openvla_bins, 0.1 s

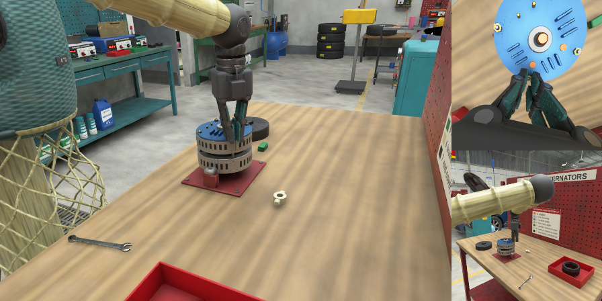R 18 -42 736, 4 90 42, 96 -16 24, 9. Camera 424, -4 -90 -42

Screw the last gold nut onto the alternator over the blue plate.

126 128 128 130 163 144 15
